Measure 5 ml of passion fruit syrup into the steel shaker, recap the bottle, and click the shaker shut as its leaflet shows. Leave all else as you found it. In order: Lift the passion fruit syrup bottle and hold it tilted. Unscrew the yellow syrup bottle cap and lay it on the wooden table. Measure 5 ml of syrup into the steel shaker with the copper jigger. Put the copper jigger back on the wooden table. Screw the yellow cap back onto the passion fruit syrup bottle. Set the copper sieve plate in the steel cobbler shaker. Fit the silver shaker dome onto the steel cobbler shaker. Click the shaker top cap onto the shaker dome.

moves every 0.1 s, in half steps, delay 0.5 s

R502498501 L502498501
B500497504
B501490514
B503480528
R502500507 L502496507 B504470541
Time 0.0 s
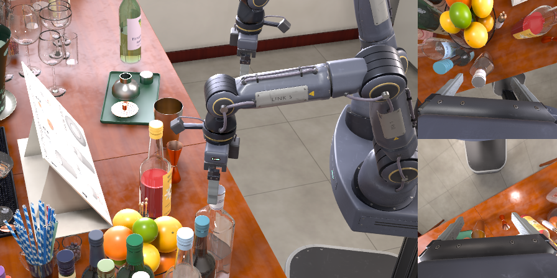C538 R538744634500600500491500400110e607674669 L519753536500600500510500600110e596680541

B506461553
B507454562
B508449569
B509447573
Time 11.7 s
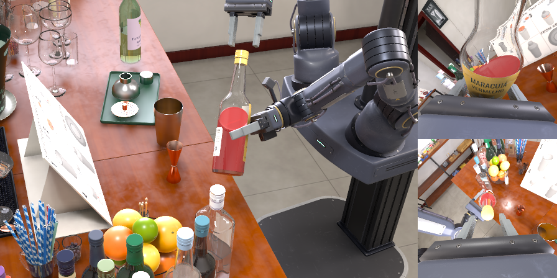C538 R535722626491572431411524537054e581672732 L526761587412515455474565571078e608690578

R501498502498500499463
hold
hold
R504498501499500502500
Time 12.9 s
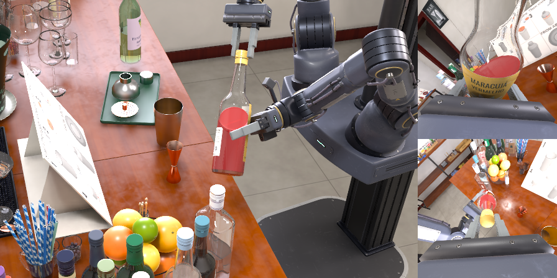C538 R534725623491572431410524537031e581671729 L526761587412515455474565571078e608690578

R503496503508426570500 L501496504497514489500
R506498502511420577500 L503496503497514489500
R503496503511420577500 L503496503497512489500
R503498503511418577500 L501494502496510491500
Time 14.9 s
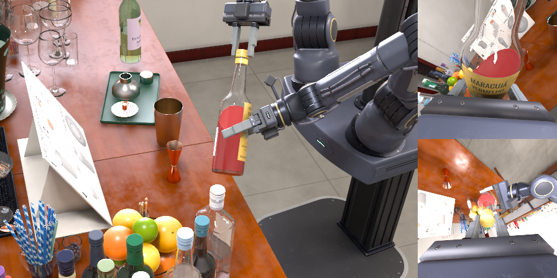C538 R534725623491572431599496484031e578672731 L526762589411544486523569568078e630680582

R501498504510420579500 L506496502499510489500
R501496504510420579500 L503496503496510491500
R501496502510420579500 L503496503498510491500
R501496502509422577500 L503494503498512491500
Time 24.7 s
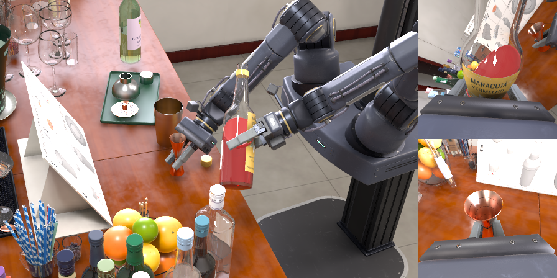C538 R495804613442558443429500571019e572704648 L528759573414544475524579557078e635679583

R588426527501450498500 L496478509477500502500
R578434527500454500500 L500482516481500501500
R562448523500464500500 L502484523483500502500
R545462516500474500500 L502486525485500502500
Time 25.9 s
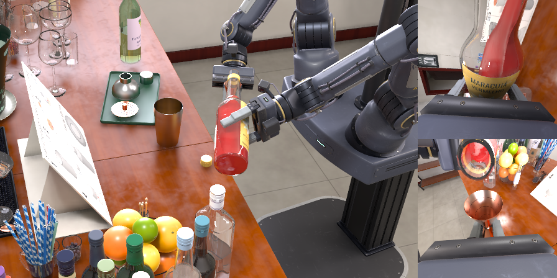C538 R531771624496559419400501506018e574673694 L524751575413527459522596516078e628678586

R501498502
hold
hold
hold
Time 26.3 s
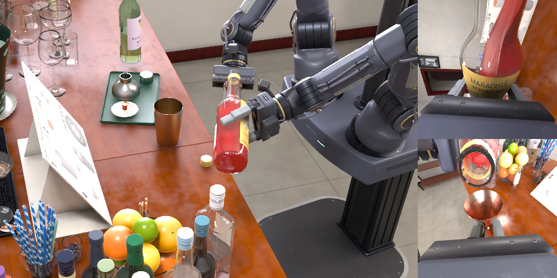C538 R531771624496559419400501506018e574673694 L524751576413526459522596516078e628678586

hold
hold
L503492503498500501500
L503492503496500501500
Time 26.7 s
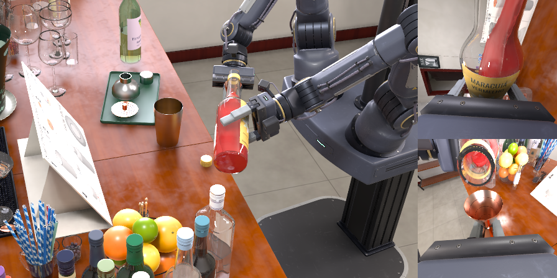C538 R531771624496559419400501506018e574673694 L524751576413526459522596516078e628678586

L501492502496500501500
L501492502494500500500
hold
L503492503496500501500
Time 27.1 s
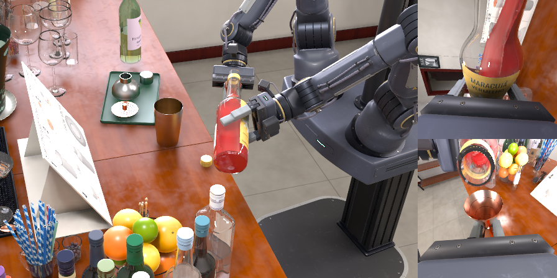C538 R531771624496559419400501506018e574673694 L525750576413526458522596515078e628678586

hold
hold
L501494502499500502500
hold
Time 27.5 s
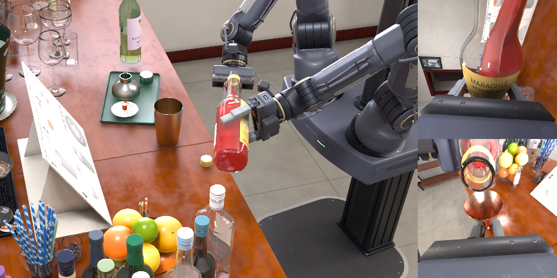C538 R531771624496559419400501506018e574673694 L524750576413525458522597512078e627678586

hold
hold
hold
hold
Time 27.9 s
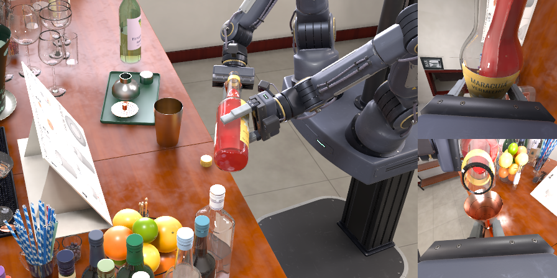C538 R531771624496559419400500506018e574673694 L525750576413524457522597511078e627678586

hold
hold
L502492501
hold
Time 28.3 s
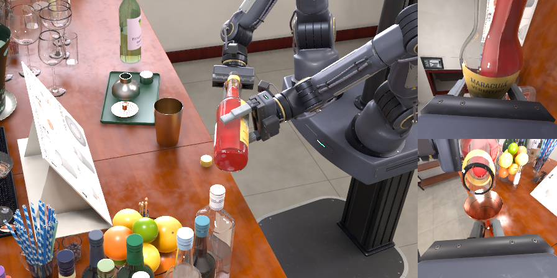C538 R531771624496559419400500506018e574673694 L524750576413524457522597511078e627678586

L501490502498500501500
L501488502
L501488502496500501500
L502488501
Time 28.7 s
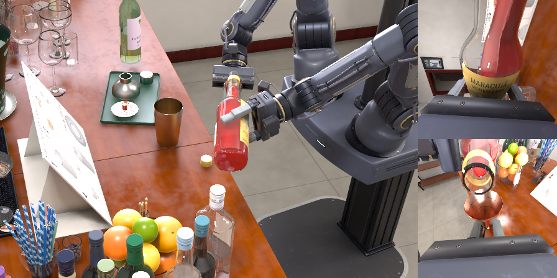C538 R531771624496559419400501506018e574673694 L524750576413524457522597511078e627678586

L503490503498500501500
L503490503
hold
hold
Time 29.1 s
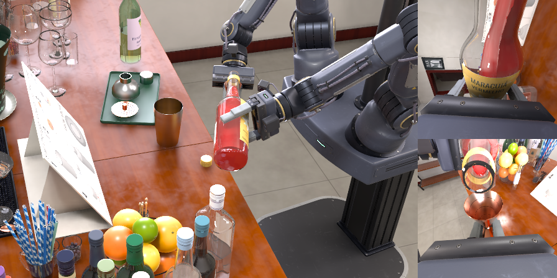C538 R531771624496559419400500506018e574673694 L524749576413523457521597509078e627678587

hold
L501494502
hold
hold
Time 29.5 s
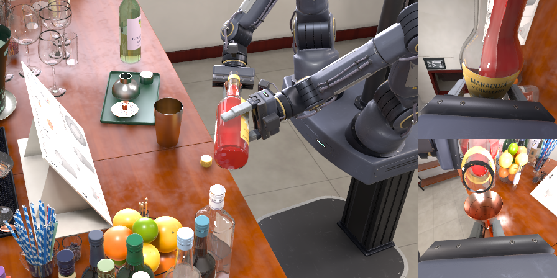C538 R531771624496559419400500506018e574673694 L524748576413523457521597508078e628678587

hold
hold
hold
hold
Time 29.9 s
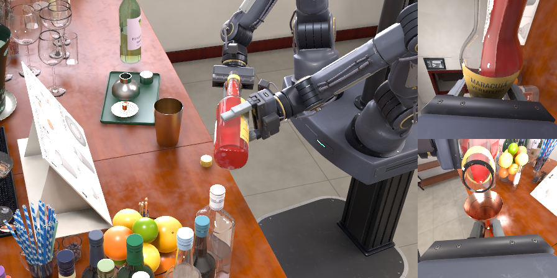C538 R531771624496559419400501506018e574673694 L524748576413523457521597508078e628678587

L501494502498500501500
L501492502
hold
hold
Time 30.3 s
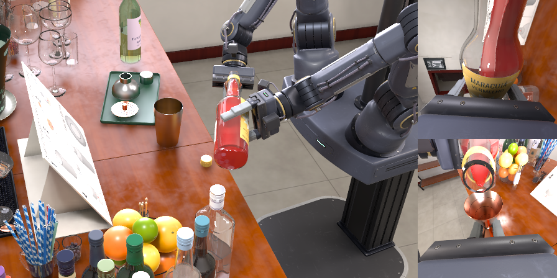C538 R531771624496559419400501506018e574673694 L524748576413523457521597508078e628678587

hold
hold
hold
hold
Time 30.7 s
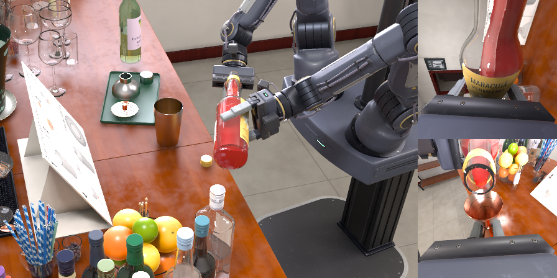C538 R531771624496559419400501506018e574673694 L524748576413522456521597507078e628678587

hold
hold
hold
hold
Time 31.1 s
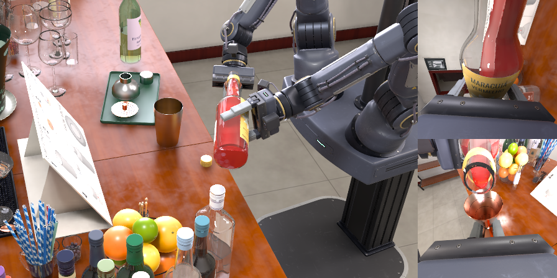C538 R531771624496559419400501506018e574673694 L524748576413522456521597507078e628678587

hold
hold
L503492503498500499500
hold
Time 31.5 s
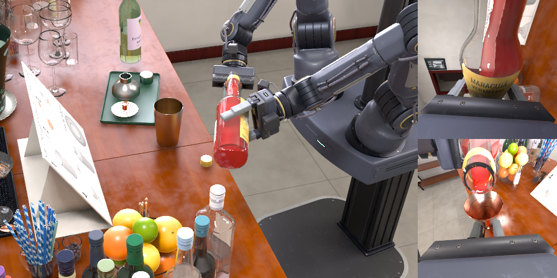C538 R531771624496559419400501506018e574673694 L524748576413522456521597507078e628678587

hold
L501494502499500502500
hold
hold
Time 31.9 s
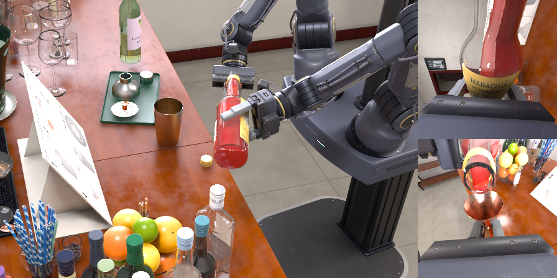C538 R531771624496559419400501506018e574673694 L524748576413522456522597507078e628678587

hold
hold
hold
hold
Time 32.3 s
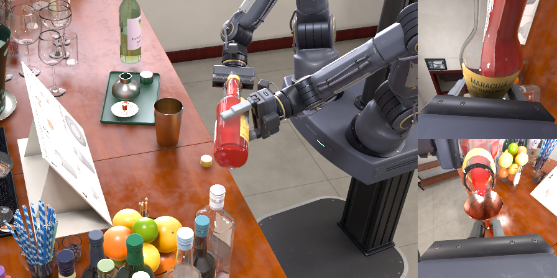C538 R531771624496559419400501506018e574673694 L524748576413522456521597506078e628678587

hold
hold
hold
hold
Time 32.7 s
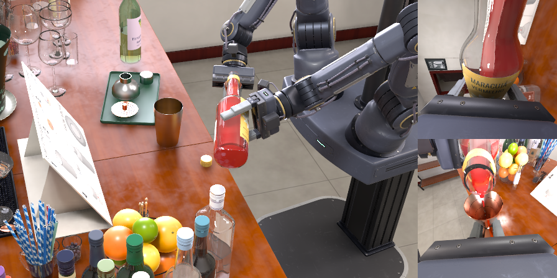C538 R531771624496559419400500506018e574673694 L524748576413522456521597506078e628678587

hold
hold
hold
hold
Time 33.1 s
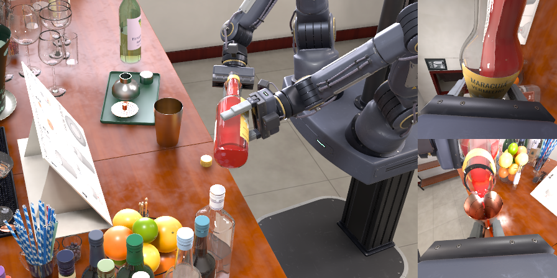C538 R531771624496559419400501506018e574673694 L524748576413522456521597506078e628678587

hold
hold
hold
hold
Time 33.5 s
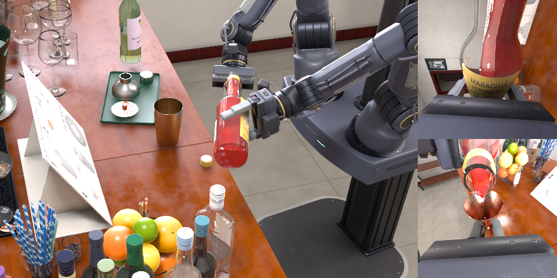C538 R531771624496559419400501506018e574673694 L524748576413522456521597506078e628678587

hold
hold
hold
hold
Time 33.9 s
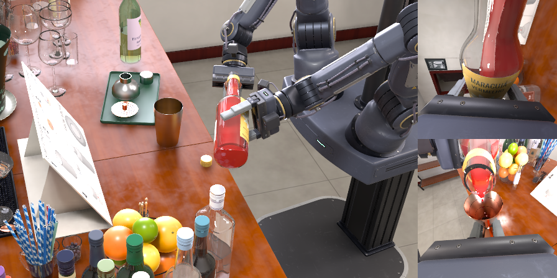C538 R531771624496559419400501506018e574673694 L524748576413522456521597506078e628678587

hold
hold
hold
hold
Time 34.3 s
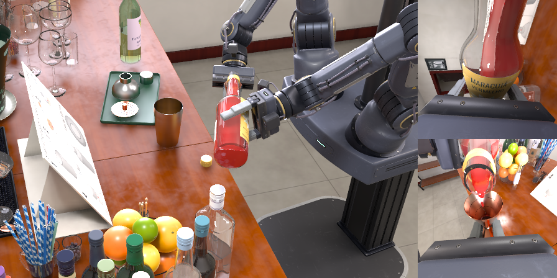C538 R531771624496559419400501506018e574673694 L524748576413522456521597506078e628678587

hold
hold
L503496503502500501500
L503506503508500500500
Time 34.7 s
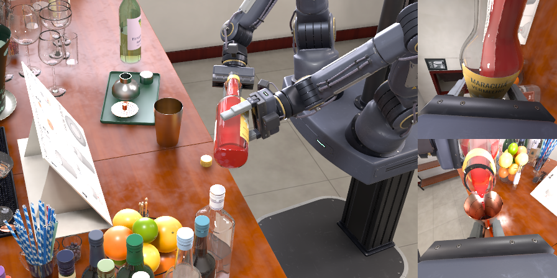C538 R531771624496559419400501506018e574673694 L524748576413522456521597506078e628678587

L503518503512500501500
L503526505515500500500
L503524505515500500500
L503512503510500501500
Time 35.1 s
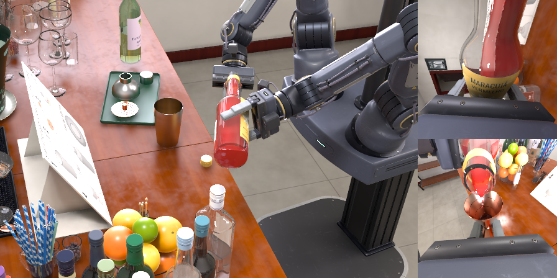C538 R531771624496559419400501506018e574673694 L524748576413522456521597507078e628678587

hold
hold
hold
hold
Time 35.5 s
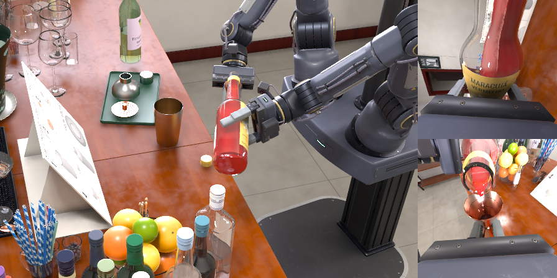C538 R531771624496559419400501506018e574673694 L524753576413527459522596517078e626679585

L501494502
hold
hold
hold
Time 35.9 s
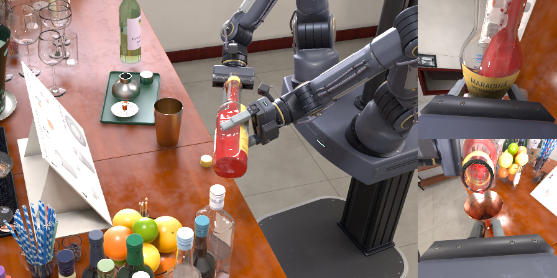C538 R531771624496559419400500506018e574673694 L525754576413528460522596519078e626679585

hold
hold
hold
hold
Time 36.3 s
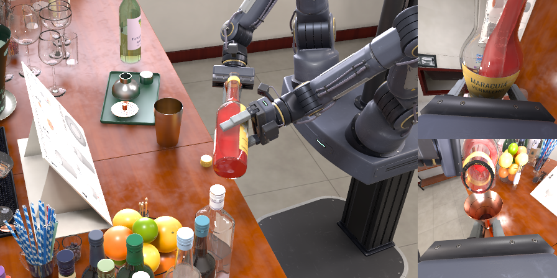C538 R531771624496559419400501506018e574673694 L524754576413528459522596519078e626679585

hold
hold
hold
hold
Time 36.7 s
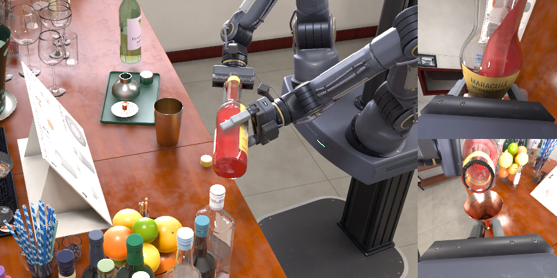C538 R531771624496559419400501506018e574673694 L524754576413528459522596519078e626679585

R503498505 L502486492
R501498511 L501480482
R500500516 L504474468503502497500
R496502522499504498500e498500499 L510474463508504492500
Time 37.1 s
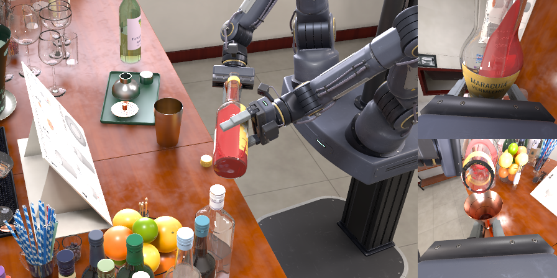C538 R531771624496559419400501506018e574673694 L524754576413528459522596519078e626679585

R487508527497514489500 L519476468514506487500
R475516531497524481500 L526488478520510480500
R462526535495534474500 L531496485523512475500
R455530536495540472500 L532496490523512475500
